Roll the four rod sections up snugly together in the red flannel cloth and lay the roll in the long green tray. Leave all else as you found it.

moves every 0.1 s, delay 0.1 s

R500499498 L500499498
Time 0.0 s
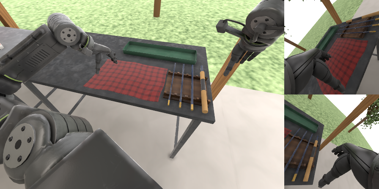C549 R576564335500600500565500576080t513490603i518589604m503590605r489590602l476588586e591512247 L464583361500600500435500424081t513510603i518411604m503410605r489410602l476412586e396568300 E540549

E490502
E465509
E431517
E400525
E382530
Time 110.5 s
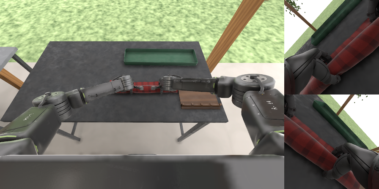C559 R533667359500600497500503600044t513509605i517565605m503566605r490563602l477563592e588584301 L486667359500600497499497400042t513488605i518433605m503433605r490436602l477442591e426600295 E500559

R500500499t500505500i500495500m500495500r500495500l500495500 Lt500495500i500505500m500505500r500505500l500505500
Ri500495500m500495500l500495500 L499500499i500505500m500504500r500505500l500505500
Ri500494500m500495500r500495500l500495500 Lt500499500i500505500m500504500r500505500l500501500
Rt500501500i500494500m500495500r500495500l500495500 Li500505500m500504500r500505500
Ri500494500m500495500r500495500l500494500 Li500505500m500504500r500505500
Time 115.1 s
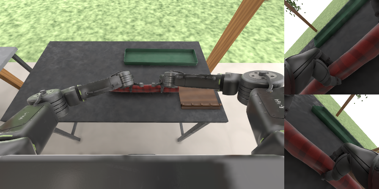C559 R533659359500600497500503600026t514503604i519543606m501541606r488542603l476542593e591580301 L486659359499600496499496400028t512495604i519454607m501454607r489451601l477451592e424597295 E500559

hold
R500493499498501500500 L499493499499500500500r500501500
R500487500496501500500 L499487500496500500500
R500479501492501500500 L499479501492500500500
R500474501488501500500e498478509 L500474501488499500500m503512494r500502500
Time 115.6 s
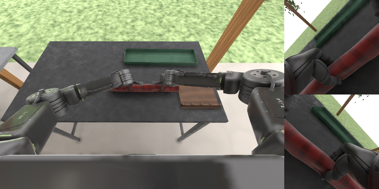C559 R533657359499600494500506600026t514503604i519543606m501541606r488542603l476542593e591579301 L486657359500600494499494400028t512495604i520454607m501455607r490452602l477452592e424597296 E500559

R501467502484501500500 L500468501485500500500e504476517
R500464502482501500500 L500464501483500499500e504468521
R500465502483501500500 L500465502483500500500r500503499e506464522
R499469501485500500500 L499469502485500500500e507468519
R499479501490500500500t501534494 L499479501e505478512
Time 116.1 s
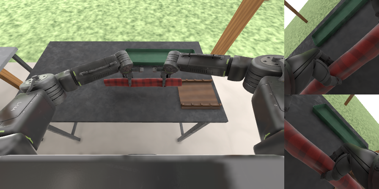C559 R533644359499596472500528596026t514503604i519542606m501541606r488542603l476542593e591569305 L486644359500596472499472404028t512495604i520454607m506455607r489453602l477452591e425587303 E500559

hold
L500497500
hold
hold
L500499500
hold
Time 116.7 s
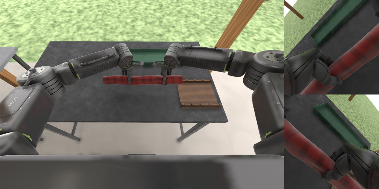C559 R533640359499594466499534594026t514503604i519543606m501541607r488542603l476542593e590567306 L486640359500594466499466406027t512495604i520454607m506455607r489453602l477452591e425581306 E500559

hold
hold
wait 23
B502499500
B508495500
B517488499
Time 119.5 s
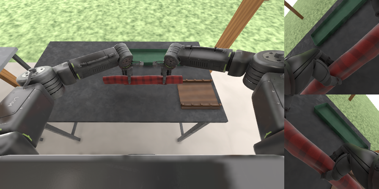C559 R533640359499594466499534594026t514503604i519543606m501542607r488542603l476542593e590567307 L486640360500594466499466406027t512495604i520454607m506455607r489453602l477452591e426581306 E500559

B527482499
R504502504499501500500 L504501504499500500500 B535477499
B542472499
B547469498
B551467498
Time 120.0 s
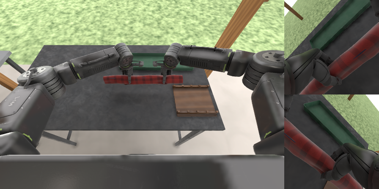C559 R533640360499594466500534594026t514503604i519543606m501542607r488542603l476542593e590567307 L486640360500594466499466406027t513495604i520454607m506455607r489453602l477452591e426581307 E500559

L500499499 B552466498
B552466498
R500499499 B549467498
B546469498
B540473499
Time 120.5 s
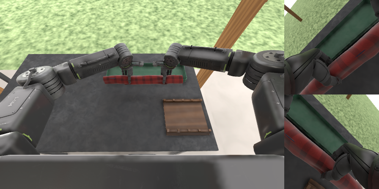C559 R533640359499594466499534594026t514503604i519543606m501542607r488542603l476542593e589567306 L486640359500594466499466406027t512495604i520454607m506455607r489453602l477452591e425581306 E500559

B533478499
B525484499
B516489499
B507495500
hold
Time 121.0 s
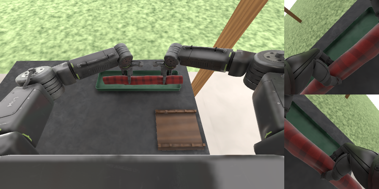C559 R532640358499594466499534594026t514503604i519543606m501542607r488542603l476542593e589567305 L486640359499594466499466406027t512495604i520455607m506455607r489453602l477452591e424581305 E500559

hold
hold
hold
hold
hold
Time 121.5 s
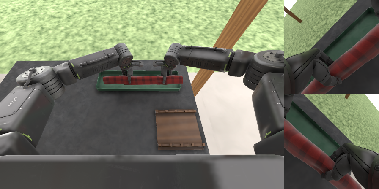C559 R533640359500594466500534594026t514503604i519543606m501542607r488542603l476542593e590567307 L486640360500594466499466406027t512495604i520455607m506455607r489453602l477452591e426581307 E500559

hold
hold
R499499499500500500500 L499499499
hold
R500500500
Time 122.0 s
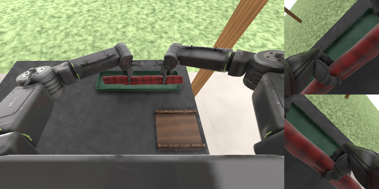C559 R533640359499594466499534594026t514503604i519543606m501542607r488542603l476542593e590567306 L486640359500594466499466406027t512495604i520455607m506455607r489453602l477452591e425581306 E500559

hold
hold
hold
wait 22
R491503506 L491503506e499496501
R483508512 L483508512e497493502
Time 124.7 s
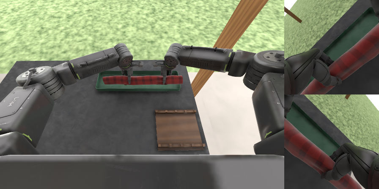C559 R533640359499594466499534594026t514503604i519543606m501542607r488542603l476542593e590567306 L486640359500594466499466406027t512495604i520455607m506455607r489453602l477452591e425581306 E500559

R478519515 L478519515e498497501
R480528514 L480528513500499500500
R487531509500500500500 L487531508
R494528504 L494528504
R499524502 L499524502
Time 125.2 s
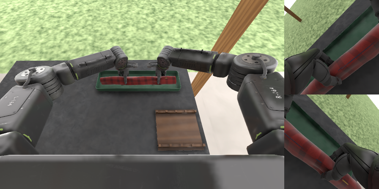C559 R526648364500594465499535594026t514503604i519543606m501542607r488542603l476542593e580572309 L479648364500594466500466406027t512495604i520455607m506455607r489453602l477452591e425581306 E500559

R501522503 L500521503
R501521506 L500520505
R500519508 L500519508
R500517510501501499500 L500518511501500500500
R500515512503501499500 L500516512502500500500
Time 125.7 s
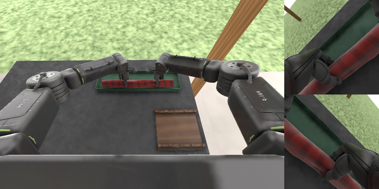C559 R525658366499594466498534594026t514503604i519543606m501542607r488542603l476542593e574578309 L479658366500594466500466406027t513495604i520455607m506455607r489453602l477452591e429586305 E500559

R500513512504500499500 L500513512504500500500
R500511512505500500500 L500510511505500500500
R500508510506500500500 L500507510506500500500
R500505509506501500500 L500505509506500500500
R500503506 L500503507
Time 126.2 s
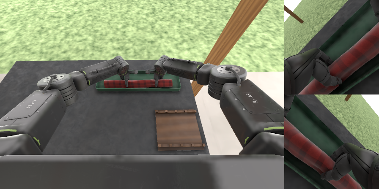C559 R525664372500596472498528596026t514504604i519543606m501542607r488542603l476542593e569583308 L479664371500596471500471404027t512495604i520455606m506455607r489453602l477452591e435589305 E500559

R501502504 L500502504
L500500502
R500500501
R500499501
hold
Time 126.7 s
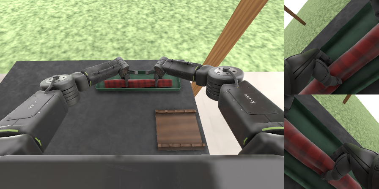C559 R525665373500597474498526597026t514503604i519543606m501542607r488542603l476542593e568583309 L479665373500597474500474403027t513495604i520455606m506455607r489453602l477452591e436589305 E500559

hold
R500499501501501499500t500532495i497484492m503490495 L500499501501500500500t502465494i496517493m498510495
R500499501502501499500t500524498i498496498m502501499r501505501l497506501 L500499501502500500500t501474497i498507497m497500498r500493501l498492502
R501498500503501500500t499507501i500520503m501522502r499523502l496523501 L500499500503500500500t500493501i499485502m497480501r500482503l499480502
R501498499503501500500t499494501i500532501m502540500r501536499l500535497e501496501 L500499499503500500500t500506500i499467499m499465499r500471501l499472499
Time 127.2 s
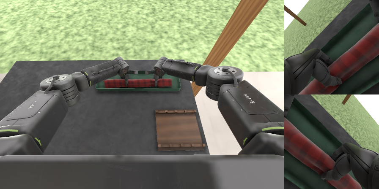C559 R525665374500597476498524597026t513505604i518545606m502544607r488546604l475545594e568583308 L479665374500597476500476403029t512495604i520453607m504454607r489450602l476448593e436589305 E500559

R501498499503500500500t499489500i501535498m499536498r501532498l502530496 L500499499503500500500t500509500i499465498l500477497
R500500500503500500500t500488499i500531495m501528496l503517496 L500501500503500500500t500511499i499470496m500475498r501486499l500485496
R500502501502500500500t500495499i499521494m502519495r501508498l503507498 L499503501503500500500t500505500i498477494m500482497r500490498l501492497
R500502501502500500500i499508497m502513496l502504498 L499503501503500500500i498479491m500487497r500494499
R500501500503500500500i499498501 L499503500502500500500i498485493
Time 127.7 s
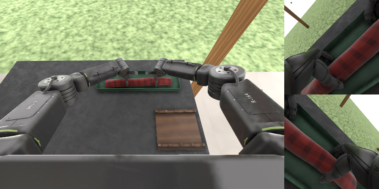C559 R526665375500598481499519598076t513497605i518587603m504584603r489582603l476580590e569582309 L479665375500598481500481402073t512504604i517417605m503418604r490420603l476419589e434589305 E500559

R500500499503500500500i500494503m501505500l500502499 L500501499502500500500i500498498
R500499499503500500500m500501501 L500501498502500500500i501508504
R500499499503500500500i500495502m499494503 L500500499503500500500i501510505m500497501
R500499499503500500500i500496501m499492503 L500500499503500500500m500500502
R500499499503500500500i500499500m499493502 L500500499503500500500m500502502
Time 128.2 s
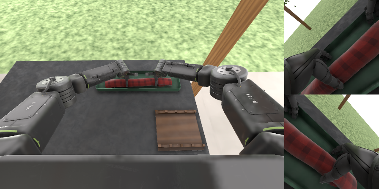C559 R526665375500599485499515599075t513496604i518582606m504587604r489582602l477580590e571582308 L479665375500599486500486401077t512503605i517416604m503412603r489418602l477418589e433590304 E500559

R500499499503500500500 L500500499503500500500m500503501
R500499499503500500500 Lm500503501
R500499499503500500500 L499500499503500500500m500504501
R500499500503500500500 L500500499503500500500m500504500
R500499500503500500500 L500500499503500500500m500504500
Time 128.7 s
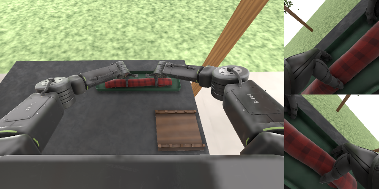C559 R526665375500600490499510600072t513497604i518581606m503582605r489582602l477581589e572582307 L479665375500600491500491400073t512503605i517418605m503416605r489418602l477418589e431591303 E500559

R500499499503500500500 L500499499503500500500m500503500
R500499499 Lm500501500
hold
R500499499501500500500
hold
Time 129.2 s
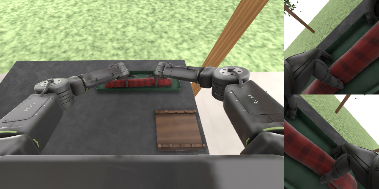C559 R526665376500600493499507600072t513497604i518581606m503582605r489582602l477581589e572583307 L479665375500600493500493400072t512503605i517418605m503419605r489418602l477418589e431591302 E500559

hold
hold
R500493497 L500493498
R500485496 L500485497
R500475495 L500474495
R501467493 L499467493
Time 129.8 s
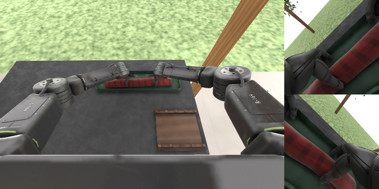C559 R526662375500600493499507600072t513497604i518581606m503582605r489582602l477581589e575581307 L479662375500600493500493400072t512503605i517418605m503419605r489418602l477418589e429590302 E500559

R504459487e522475502 L497459487
R508455479 L493455480
R516457467 L485457466
R523464455 L478464455
R528472446 L473472446e451486476
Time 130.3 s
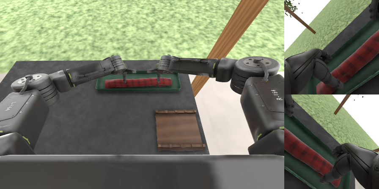C559 R528647369500600494499506600072t513497604i518581606m503582605r489582602l477581589e585572306 L477647369500600494500494400072t512503605i517418605m503419605r489418602l477418589e418584301 E500559

R530478444 L471479444e454487473
R528484450 L473484450e461488474
R523489459 L478488459e470491477
R514493475 L486493474
hold
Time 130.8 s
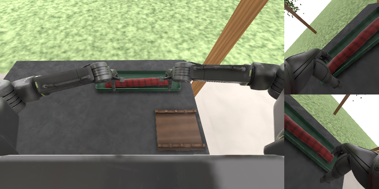C559 R539637349500600494499506600072t513497604i518581606m503582605r489582602l477581589e605566296 L465637348500600494500494400072t512503605i517418605m503419605r489418602l477418589e399579290 E500559

hold
R500500499
hold
hold
hold
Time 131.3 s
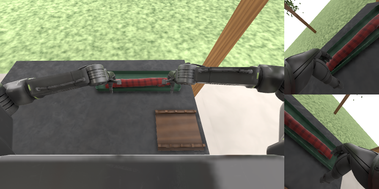C559 R541637345500600493499507600072t513497604i518581606m503582605r489582602l477581589e607566294 L464637345500600493500493400072t512503605i517418605m503419605r489418602l477418589e397578288 E500559

R501499498 L500499498
hold
hold
hold
hold
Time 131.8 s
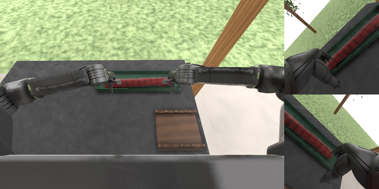C559 R541636345500600493499507600072t513497604i518581606m503582605r489582602l477581589e607566294 L464637345500600493500493400072t512503605i517418605m503419605r489418602l477418589e397578288 E500559

hold
hold
hold
hold
hold
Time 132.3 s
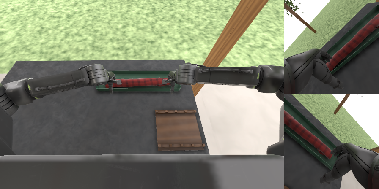C559 R541636345500600493499507600072t513497604i518581606m503582605r489582602l477581589e607566294 L464637345500600493500493400072t512503605i517418605m503419605r489418602l477418589e397578288 E500559

done
